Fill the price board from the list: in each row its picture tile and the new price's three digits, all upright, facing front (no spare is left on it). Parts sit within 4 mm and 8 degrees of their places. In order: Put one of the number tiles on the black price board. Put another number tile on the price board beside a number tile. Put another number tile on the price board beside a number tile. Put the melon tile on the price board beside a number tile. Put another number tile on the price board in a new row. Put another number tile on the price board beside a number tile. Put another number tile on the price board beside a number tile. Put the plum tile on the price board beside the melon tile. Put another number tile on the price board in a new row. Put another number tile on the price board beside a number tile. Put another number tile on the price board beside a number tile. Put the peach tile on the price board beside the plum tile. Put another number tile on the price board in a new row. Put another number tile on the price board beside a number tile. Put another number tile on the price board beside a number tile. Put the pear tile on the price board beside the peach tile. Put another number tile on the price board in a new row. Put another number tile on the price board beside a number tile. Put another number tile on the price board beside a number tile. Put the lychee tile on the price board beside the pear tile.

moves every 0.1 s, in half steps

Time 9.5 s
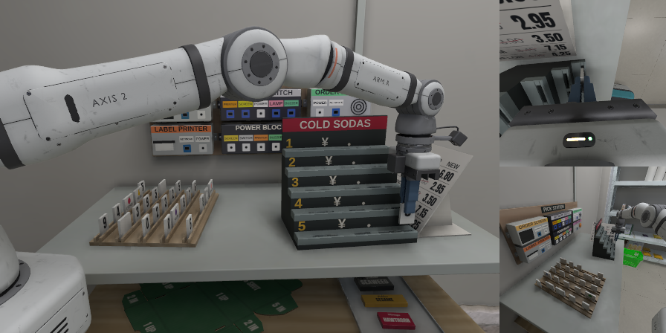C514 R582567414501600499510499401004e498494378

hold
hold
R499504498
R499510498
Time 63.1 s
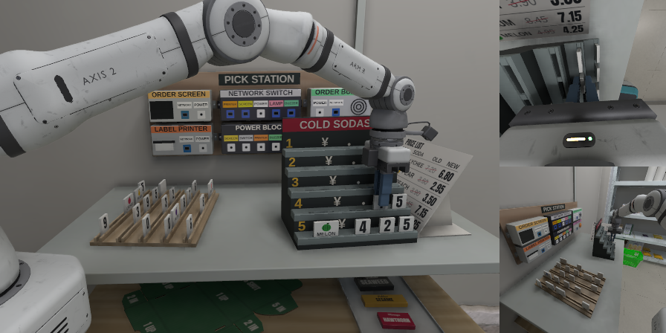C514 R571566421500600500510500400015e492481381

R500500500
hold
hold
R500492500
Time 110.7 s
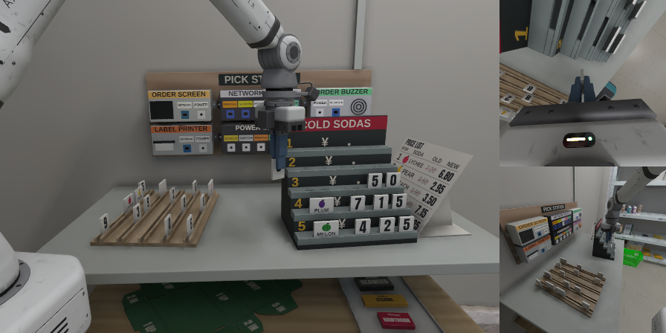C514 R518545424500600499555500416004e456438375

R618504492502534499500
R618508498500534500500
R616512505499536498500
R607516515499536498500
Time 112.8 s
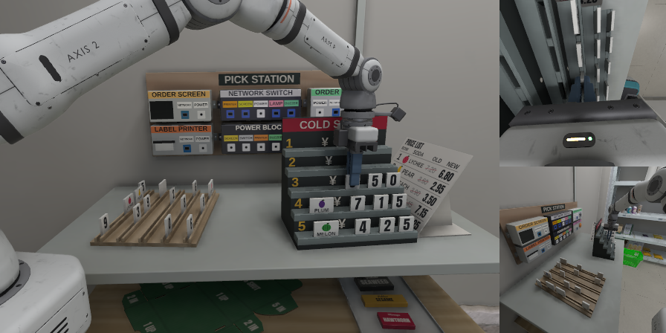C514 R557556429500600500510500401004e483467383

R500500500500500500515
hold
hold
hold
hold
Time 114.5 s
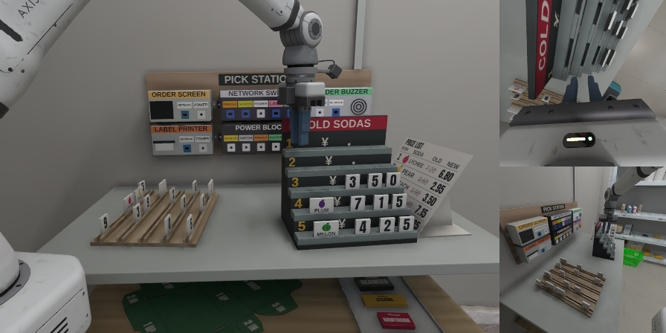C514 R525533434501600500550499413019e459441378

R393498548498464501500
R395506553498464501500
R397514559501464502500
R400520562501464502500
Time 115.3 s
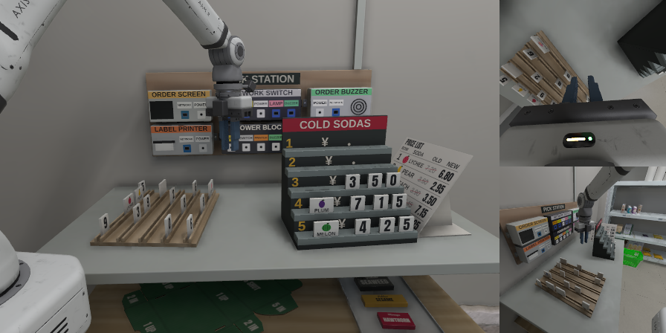C514 R485542460501600500586499449019e442439389

R430554578500464500500
R440562580500466500500
R449570582501466502500
R460572578501464502500
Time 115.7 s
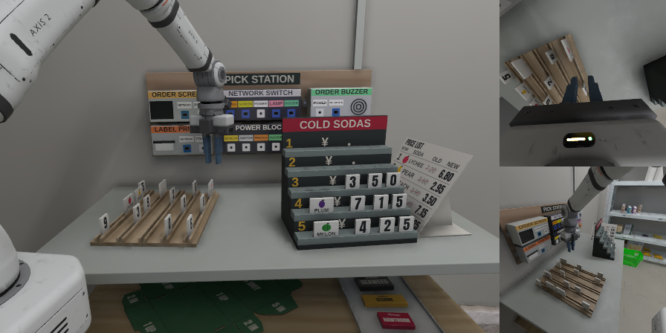C514 R474555476500600500596500471019e440448402

R470570575500464500500
R481560560500468500500
R490546543501474502500
R496526525503482500500
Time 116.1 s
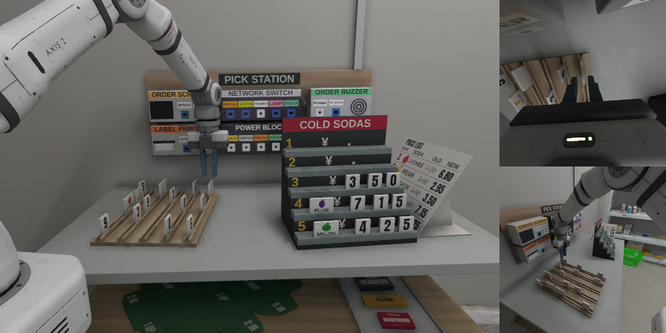C514 R470567487500600500600500492019e440460413

hold
hold
hold
hold
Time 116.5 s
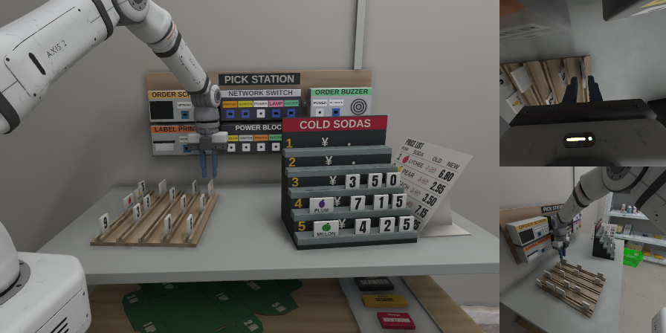C514 R470567488500600500600500494019e440461414

R503520497
R506538498
R504544499
R503530500
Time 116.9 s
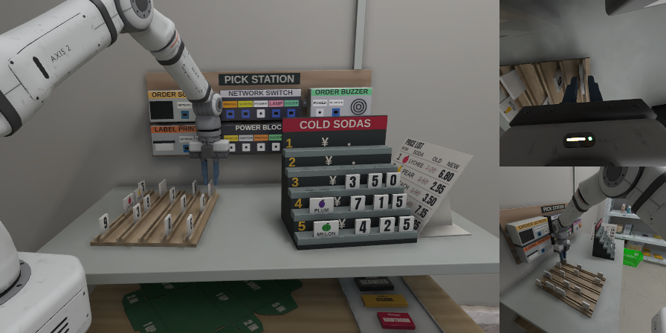C514 R471574488500600500600500494019e441464415

R499518498
R500510500
R500504500
hold
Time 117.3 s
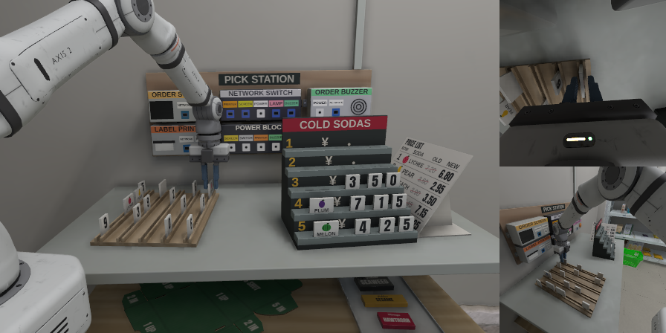C514 R471576488500600500600500494019e441465416

R500498500500500500481
R500500500
hold
hold
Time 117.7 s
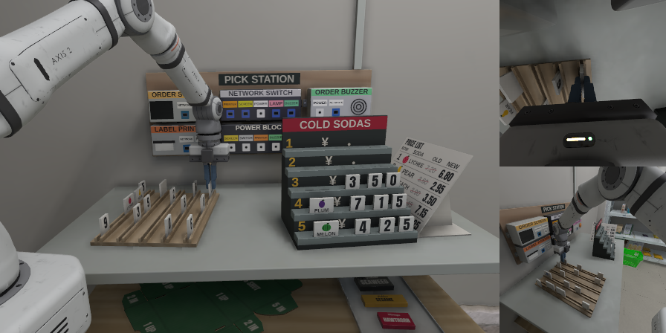C514 R471576488500600500600500494005e441465416

hold
hold
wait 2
R499480498
R502462493500502500500
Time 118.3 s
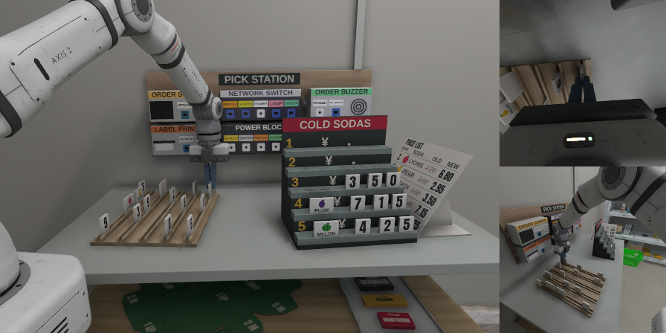C514 R471575488500600500600500494004e441465416

R508458464500510500500
R516468430500518500500
R527472404500528500500
R535470395500534500500
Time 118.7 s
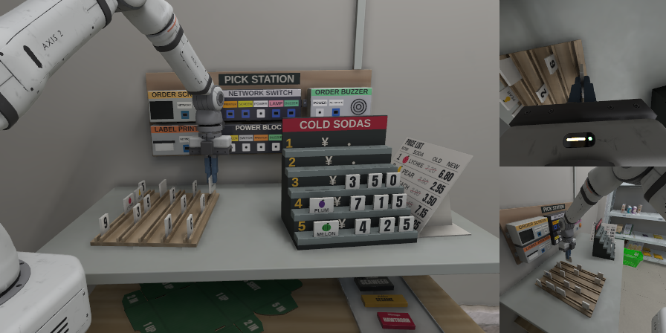C514 R474568476501600501598500483004e441454407

R542468394498538501500
R549466398497540500500
R557464402497540500500
R561464403500540500500
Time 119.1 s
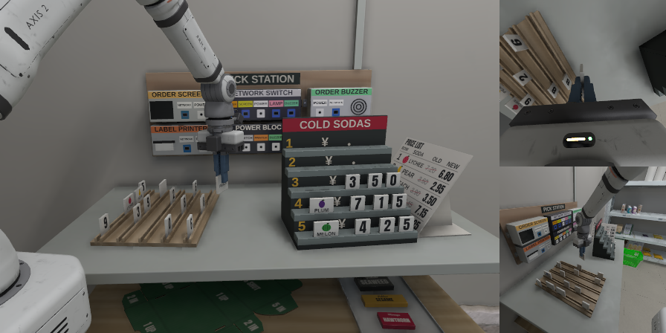C514 R483561455501600500590500456004e444443394

R565464408500540500500
R570464410499540498500
R575466416497538500500
R578466419498538501500
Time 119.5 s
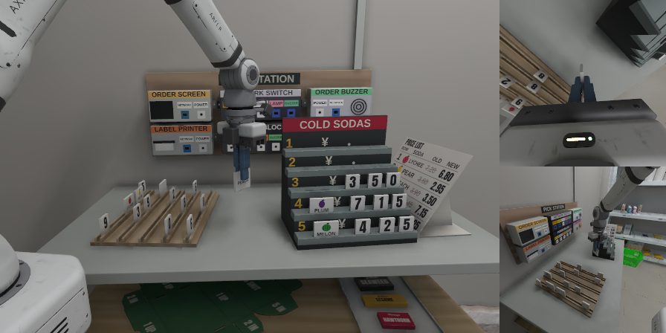C514 R497554436501600500575500433004e448437382

R584466423500540500500
R588466428499540498500
R593470437499538498500
R597476447500538500500
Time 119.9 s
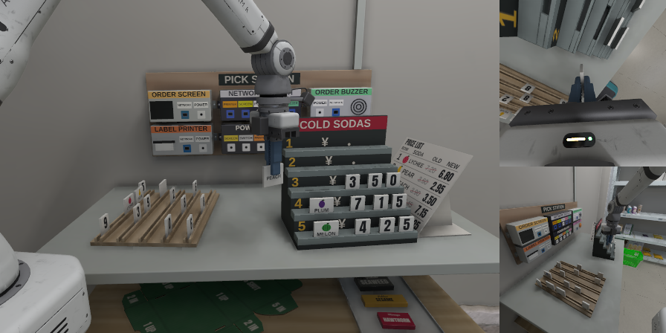C514 R514547422500600500553500415004e454436374

R599484467500538500500
R593494490499540498500
R575510522499540498500
R555522545500538500500
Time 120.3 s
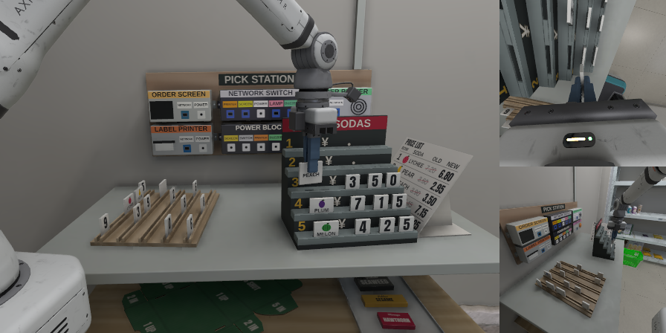C514 R533546419500600499528499404004e464443374

R531524550500532500500
R514518541500524500500
R503510521502514499500
hold
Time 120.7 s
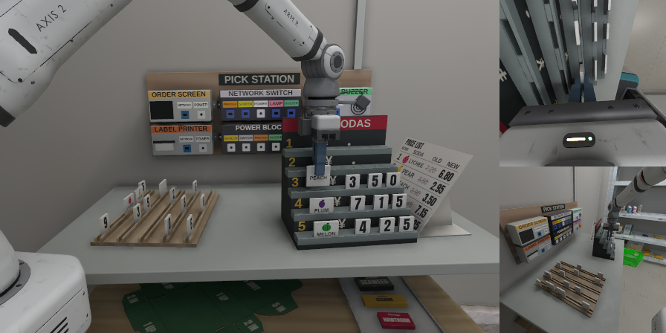C514 R537550427500600499510499401004e469449379

R500500500
hold
hold
R500504500
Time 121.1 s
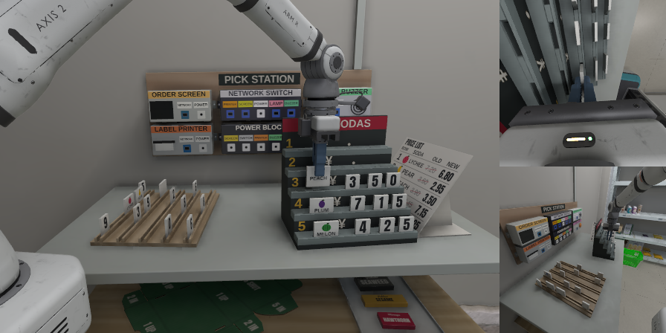C514 R537550427500600500510500401004e469449379

R498512501
R498520501
R498524501
R500522500
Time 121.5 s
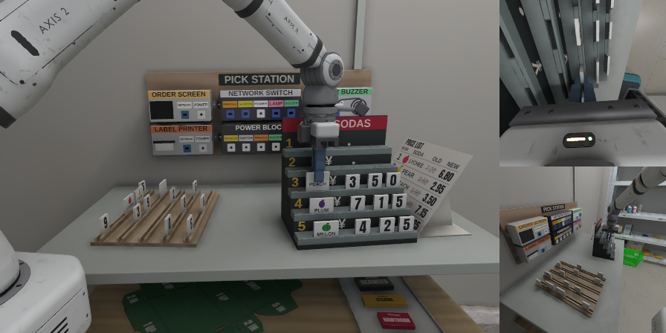C514 R537554427500600500510500401004e470450380

R500520500
R500512500
hold
hold
R500502500498500501515
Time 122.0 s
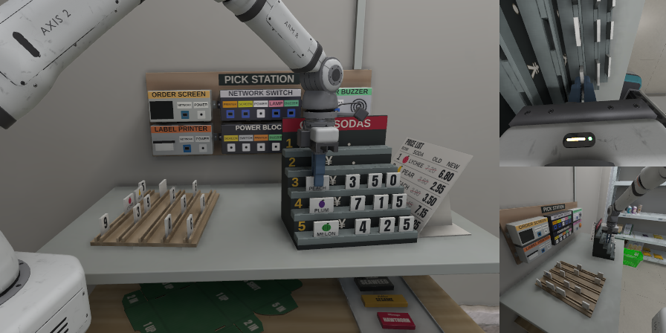C514 R537556427500600500510500401004e470451381

hold
R500502500500500500500
hold
hold
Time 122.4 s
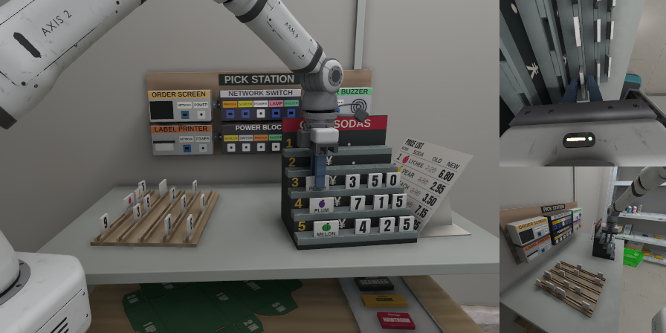C514 R537556427500600500510500401019e471451381

hold
R500488500
R500468500
R495450497500496500500
